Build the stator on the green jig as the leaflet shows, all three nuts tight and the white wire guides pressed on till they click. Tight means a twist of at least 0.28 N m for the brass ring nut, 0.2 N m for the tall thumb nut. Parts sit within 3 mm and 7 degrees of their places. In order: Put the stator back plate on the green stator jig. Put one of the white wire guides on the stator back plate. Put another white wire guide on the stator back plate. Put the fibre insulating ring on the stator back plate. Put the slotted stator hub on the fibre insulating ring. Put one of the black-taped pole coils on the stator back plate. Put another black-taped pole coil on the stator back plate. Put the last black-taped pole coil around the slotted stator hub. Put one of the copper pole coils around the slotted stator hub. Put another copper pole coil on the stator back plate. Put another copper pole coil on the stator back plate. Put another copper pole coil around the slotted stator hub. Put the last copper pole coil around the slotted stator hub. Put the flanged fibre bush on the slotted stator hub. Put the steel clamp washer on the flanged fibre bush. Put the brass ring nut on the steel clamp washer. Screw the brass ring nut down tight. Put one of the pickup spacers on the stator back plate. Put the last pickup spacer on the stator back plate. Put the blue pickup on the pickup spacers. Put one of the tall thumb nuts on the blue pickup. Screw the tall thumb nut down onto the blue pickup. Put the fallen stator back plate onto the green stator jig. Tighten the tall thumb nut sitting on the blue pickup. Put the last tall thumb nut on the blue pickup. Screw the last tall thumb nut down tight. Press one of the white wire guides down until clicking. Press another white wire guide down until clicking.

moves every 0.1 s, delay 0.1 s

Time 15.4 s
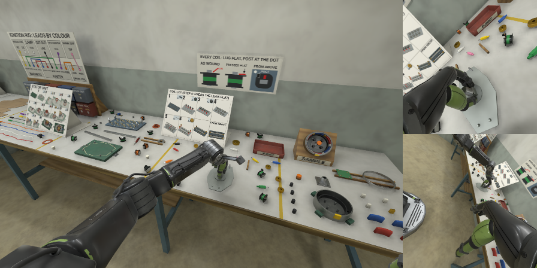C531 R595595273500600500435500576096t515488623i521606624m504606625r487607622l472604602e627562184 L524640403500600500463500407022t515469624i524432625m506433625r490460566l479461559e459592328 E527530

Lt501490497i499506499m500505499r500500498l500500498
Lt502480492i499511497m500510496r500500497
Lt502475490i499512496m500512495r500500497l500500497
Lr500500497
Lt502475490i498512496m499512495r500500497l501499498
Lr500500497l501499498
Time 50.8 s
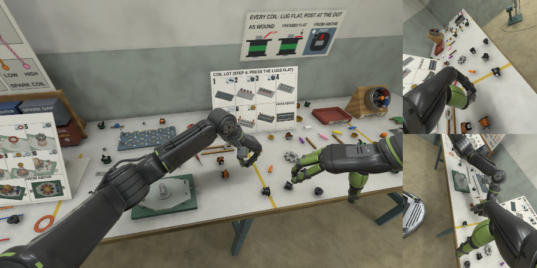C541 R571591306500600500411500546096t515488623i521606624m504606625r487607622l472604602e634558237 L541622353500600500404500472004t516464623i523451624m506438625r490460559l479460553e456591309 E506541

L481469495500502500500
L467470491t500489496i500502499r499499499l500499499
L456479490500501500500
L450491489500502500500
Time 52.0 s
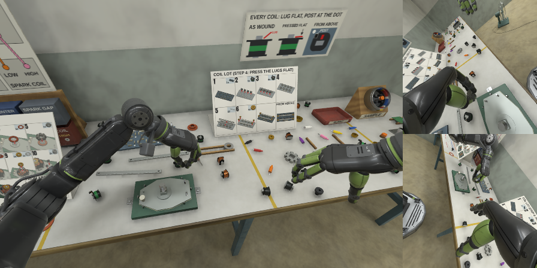C541 R571591307500600500411500546096t515488623i521606624m504606625r487607622l472604602e634558237 L486608341501600501402501479004t516464624i523451624m507438625r490458556l478458551e410591299 E506541

L448500488
L448500488499502500500
L449504487
L453511488500502500500t499489496i500499500m499511496
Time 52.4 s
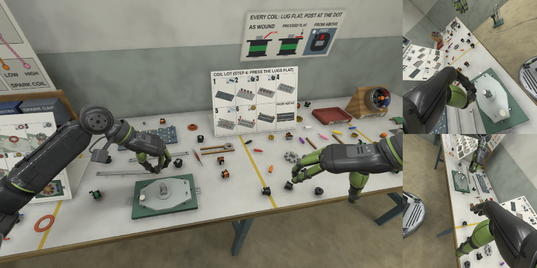C541 R571591307500600500411500546096t515488623i521606624m504606625r487607622l472604602e634558237 L464608336500600500402500482004t516464624i523451624m507438625r490458556l478458551e393589286 E506541

L467525492
L481538495
L492539497
L498532499
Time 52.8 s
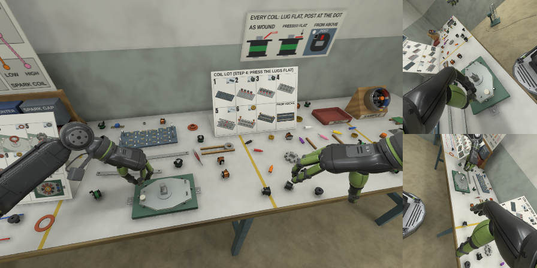C541 R572591307500600500411500546096t515488623i521606624m504606625r487607622l472604602e635558237 L451621333500600500401500483004t516463624i523450625m506438626r490458556l478458551e384587274 E506541

L500517499
L500504499
hold
L500499499
Lt497490496i500501500m500512494r500499500
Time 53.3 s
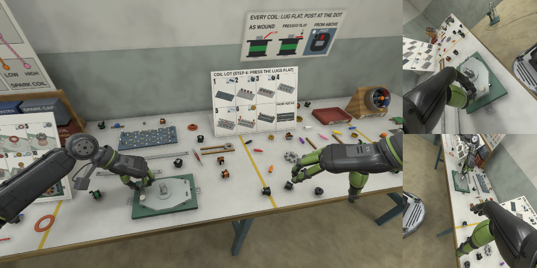C541 R571591307500600500411500546096t515488623i521606624m504606625r487607622l472604602e634558237 L451628333500600500401500483004t516463624i523450625m506438626r490458556l478458551e384590272 E506541

L500500498504501500500
L501501497508501500500
L501501496510500499500
L501501496510500499500i500499500m499511495
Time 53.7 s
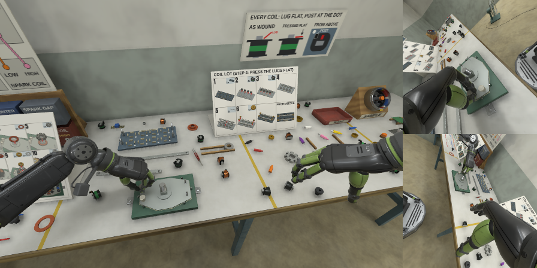C541 R571591307500600500411500546096t515488623i521606624m504606625r487607622l472604602e634558237 L451628333500600508401502484004t515464624i523451624m507438625r490457556l478458551e383590270 E506541

L500502498506500500500t499489496i499504498m499509496
L500504499
L500504499
L500503499
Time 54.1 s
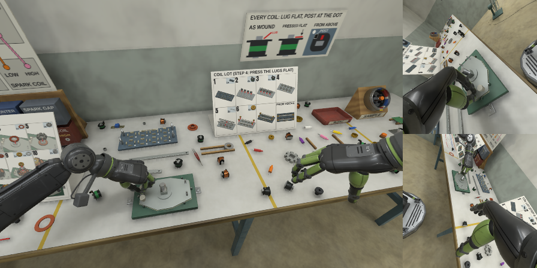C541 R571591307500600500411500546096t515488623i521606624m504606625r487607622l472604602e635558237 L452630333501599515401503484003t515464623i523453623m506438625r490457556l478458551e381589266 E506541

L500504499
L500505499
Li499500500m500510496
hold
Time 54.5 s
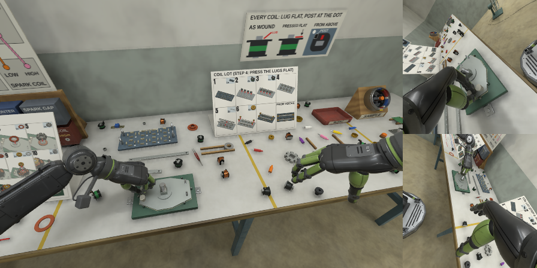C541 R571591307500600500411500546096t515488623i521606624m504606625r487607622l472604602e635558237 L452632333501599515401503484003t515464623i523454623m506438625r490457556l478458551e381590266 E506541

hold
L500501499t499487496i500501500m499511495
L500503499t499486495i500502499m499512494
L500504499t500484495i499503499m500513494
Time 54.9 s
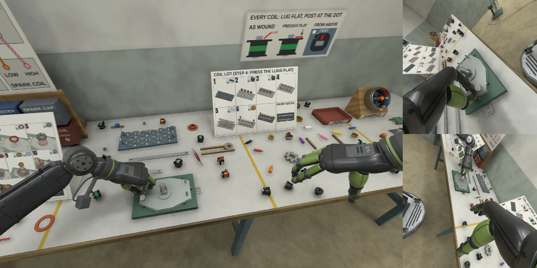C541 R571591307500600500411500546096t515488623i521606624m504606625r487607622l472604602e635558237 L452632333501599515401503484003t515464624i522454623m506438625r490457556l478458551e381590266 E506541

L499504499t500481493i499503498m500514493
Lt500479492i499504498m500515493
L499503499t501479491i499505497
Lt501478491i499506497m499516492
hold
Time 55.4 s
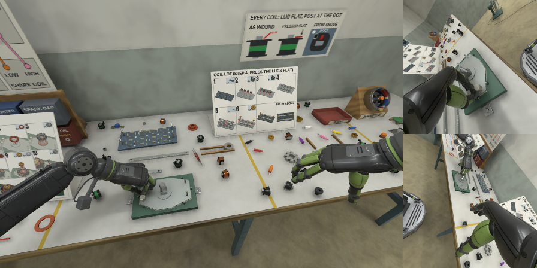C541 R571591307500600500411500546096t515488623i521606624m504606625r487607622l472604602e634558237 L452633333501599515401503484002t515463623i522455623m507438625r490457556l478458551e381590266 E506541

L500501499
L500499499
L499498498
L500497498
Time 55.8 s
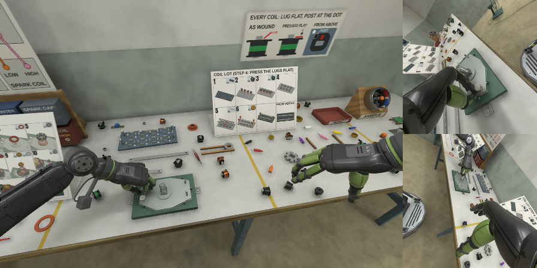C541 R571591307500600500411500546096t515488623i521606624m504606625r487607622l472604602e634558237 L452633333500599515401503484002t515464624i523455623m507438625r490457556l478458551e382590266 E506541

hold
L500496499
hold
L500496499
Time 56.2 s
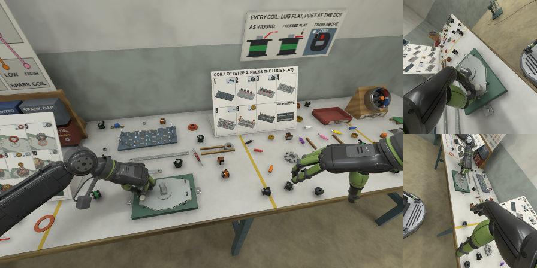C541 R571591307500600500411500546096t515488623i521606624m504606625r487607622l472604602e635558237 L452633333500599515401503484002t515464624i523456622m507438625r490457556l478458551e382590266 E506541

Lt500480493i498504499m499516493
Lt501478491i498504498m499516492
Lt500485495i499502499m499513494r500500499
hold
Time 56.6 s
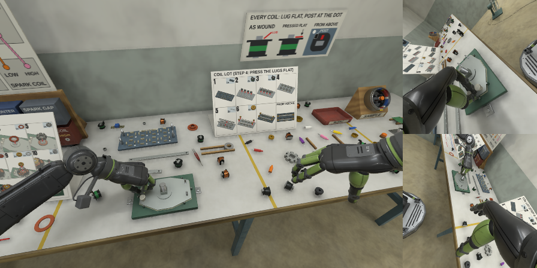C541 R571591307500600500411500546096t515488623i521606624m504606625r487607622l472604602e635558237 L452632333501599515401503484002t515463624i522455623m507438625r490457556l478458551e382590266 E506541

Lm498514493
L499500499t501483494i499503499m499515493
L499501499m499515493
L500501499t500485495m499514494
L500501499t500488496i499502499m499511495
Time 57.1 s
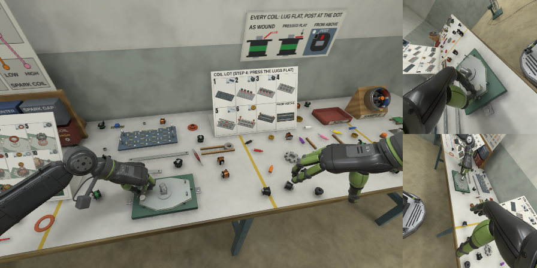C541 R571591307500600500411500546096t515488623i521606624m504606625r487607622l472604602e634558237 L452632333501599515401503484002t515464624i522455623m507438625r490457555l478458550e381590266 E506541

Lt500496499i500501500m500503499
Lt500501500i500498500m501499500
Lt500503500i501496500m501497500
Lt500504500i502491502m500495500
Lt501506500i502480502m500492500r500502504l500502503
